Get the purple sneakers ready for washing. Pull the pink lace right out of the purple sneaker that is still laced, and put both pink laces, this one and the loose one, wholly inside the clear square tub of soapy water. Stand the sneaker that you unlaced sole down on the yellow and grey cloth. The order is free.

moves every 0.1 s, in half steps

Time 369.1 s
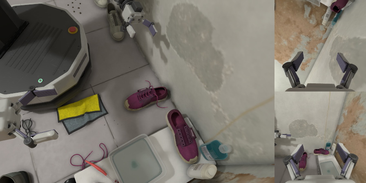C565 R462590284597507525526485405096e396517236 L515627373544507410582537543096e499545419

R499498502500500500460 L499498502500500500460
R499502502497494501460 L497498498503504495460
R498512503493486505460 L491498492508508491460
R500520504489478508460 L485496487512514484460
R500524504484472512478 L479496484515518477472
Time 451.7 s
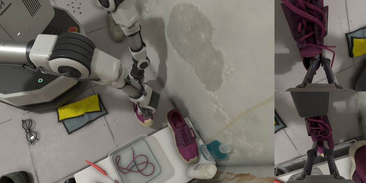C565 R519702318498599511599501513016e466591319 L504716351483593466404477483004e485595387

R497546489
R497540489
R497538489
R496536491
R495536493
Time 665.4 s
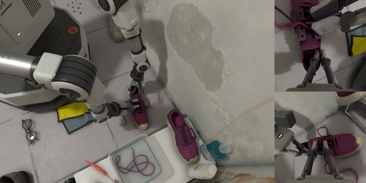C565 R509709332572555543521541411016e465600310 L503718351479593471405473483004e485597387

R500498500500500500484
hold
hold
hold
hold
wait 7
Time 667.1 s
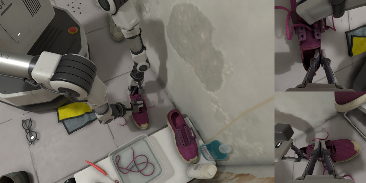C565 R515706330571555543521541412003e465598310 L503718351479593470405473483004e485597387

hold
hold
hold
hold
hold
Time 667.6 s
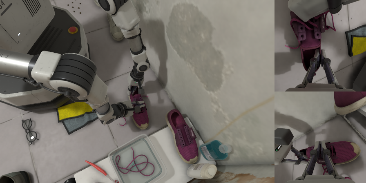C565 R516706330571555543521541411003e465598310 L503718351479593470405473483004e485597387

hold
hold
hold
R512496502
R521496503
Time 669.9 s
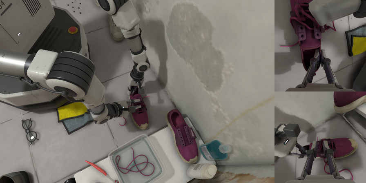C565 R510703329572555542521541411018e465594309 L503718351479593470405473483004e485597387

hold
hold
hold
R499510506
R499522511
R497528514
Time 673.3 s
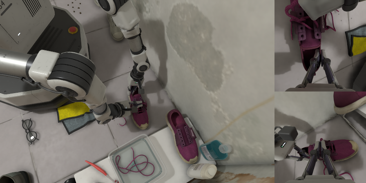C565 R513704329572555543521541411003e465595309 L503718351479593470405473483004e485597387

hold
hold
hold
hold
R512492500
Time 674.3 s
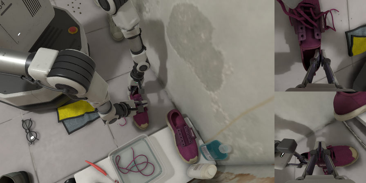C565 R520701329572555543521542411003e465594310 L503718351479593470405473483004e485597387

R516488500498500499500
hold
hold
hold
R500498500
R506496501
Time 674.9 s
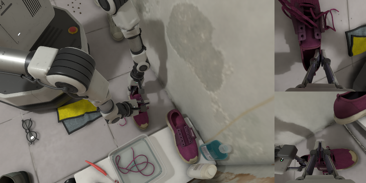C565 R523700329572555542521541411003e465593311 L503718351479593470405473483004e485597387

R518494501
R520492502
hold
hold
hold
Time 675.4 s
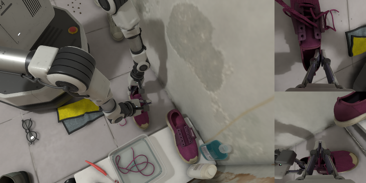C565 R525699330572555542521541411003e465593311 L503718351480593470405474483004e485597387

R502496501500500500517
hold
R500498500
hold
hold
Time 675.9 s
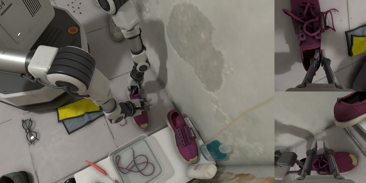C565 R526699329572555542521541411020e465593311 L503718351479593470405473483004e485597387

hold
R477494496
R454490492
R442496493
R440506496
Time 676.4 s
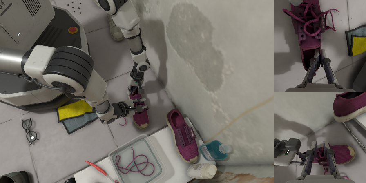C565 R518698328572555542521541411020e464590310 L503718351479593470405473483004e485597387

R445512499
R456512500
R474508501
hold
hold
hold
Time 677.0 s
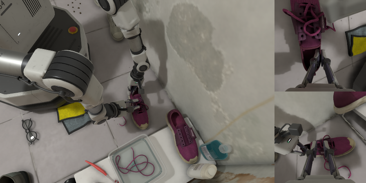C565 R509701328572555542521541411020e464592308 L503718351479593470405473483004e485597387

R501502519500500500496
R503506536
R502512538
R500516525
R499522518
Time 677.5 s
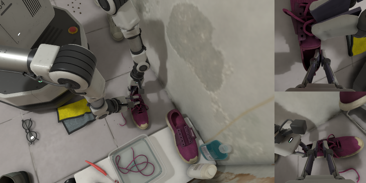C565 R509703335572555542521541411016e465594314 L503718351479593470405473483004e485597387

R500522512
R499514506
hold
R499500502
hold
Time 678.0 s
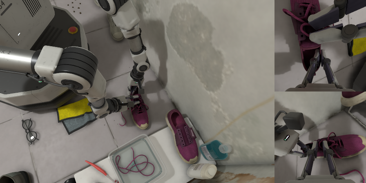C565 R509707336572555542521541411016e466598315 L503718351479593470405473483004e485597387

hold
hold
R500498500500500500484
hold
hold
hold
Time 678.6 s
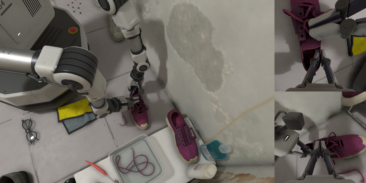C565 R509707336572555542521541411002e466598315 L503718351479593470405473483004e485597387

hold
hold
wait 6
R505488491
R510478483
R512472479
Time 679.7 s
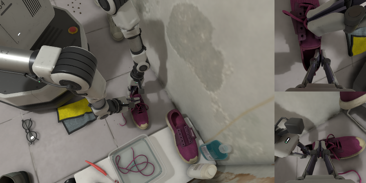C565 R510705335572555542521541411002e465596314 L503718351479593470405473483004e485597387

R515472478
R514474480
R513474482
R506484490
hold
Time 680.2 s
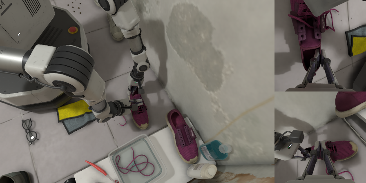C565 R513699330572555543521541411002e465591310 L503718351479593470405473483004e485597387

R500498500
hold
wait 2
R516486495
R535474490
R544468488
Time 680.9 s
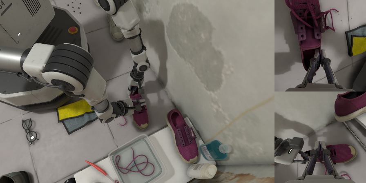C565 R517697329572555543521541411002e464589310 L503718351479593470405473483004e485597387

R544468488
R538470489
R533474491
R522484494
R508492498
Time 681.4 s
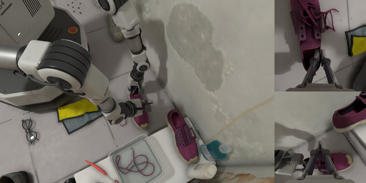C565 R526691326572555543521541411002e464585310 L503718351479593470405473483004e485597387

hold
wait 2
R507492499
R513486501
R512488500
R504494500
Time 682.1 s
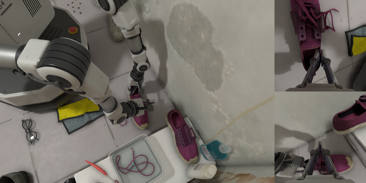C565 R528689326572555542521541411002e464584310 L503718351479593470405473483004e485597387

hold
hold
R505490498
R511482497
hold
hold
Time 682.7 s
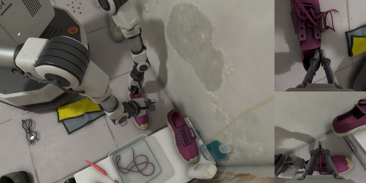C565 R529687326571556543521541411002e464583310 L503718351479593470405473483004e485597387

R503496499
hold
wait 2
R505490498
R511484497
hold
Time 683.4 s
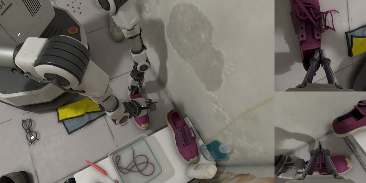C565 R530686326571556543521541411002e463582310 L503718351479593470405473483004e485597387

hold
hold
hold
hold
R509494500
R515490502
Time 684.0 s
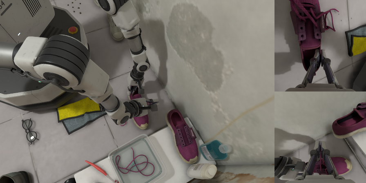C565 R532685325572555542521541411002e463582310 L503718351479593470405473483004e485597387

R511490501
hold
hold
hold
R500498500
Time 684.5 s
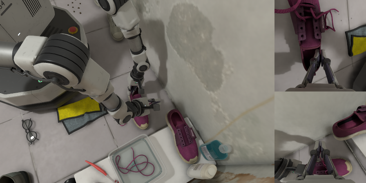C565 R533684326572555543521541411002e463581311 L503718351479593470405473483004e485597387

hold
hold
hold
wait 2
R496498500
R471500498499498502500
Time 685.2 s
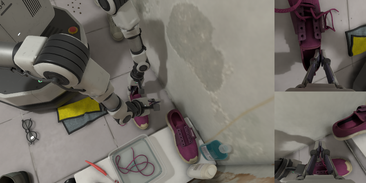C565 R533684326572555542521541411002e463581310 L503718351479593470405473483004e485597387

R445504496498494503500
R422508495495492504500
R413514495494490506500
R413518499496490507500
R415524505496490507500
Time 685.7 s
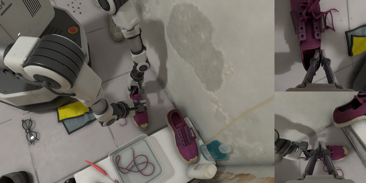C565 R514687324567560545524539411002e462577306 L503718351479593470405473483004e485597387

R418528511496492507500
R422532516495492509500
R426536518495492509500
R432538519494490506500
R442534518497492505500
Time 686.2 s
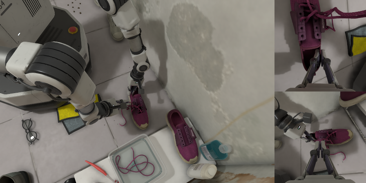C565 R495696328560565546529537411002e462581304 L503718351479593470405473483004e485597387

R453526515498494503500
R472514509
R491504504499498502500
hold
R500496500
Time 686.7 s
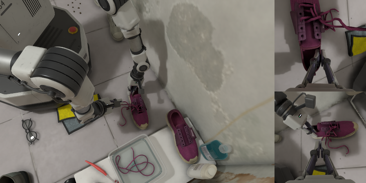C565 R489699330557567547530536412002e462584304 L503718351479593470405473483004e485597387

hold
R500498500500502500511
hold
hold
hold
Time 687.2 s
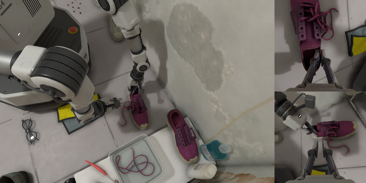C565 R489699330557567547530536412013e462584304 L503718351479593470405473483004e485597387

hold
hold
hold
hold
hold
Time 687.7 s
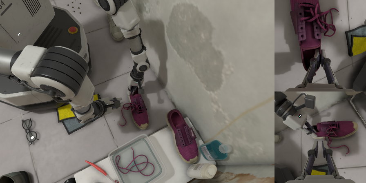C565 R489699330557567547530536412013e462584304 L503718351479593470405473483004e485597387

hold
hold
R520492493498496499500
R541488484497494501500
R553484479498494503500
R555486480498494503500
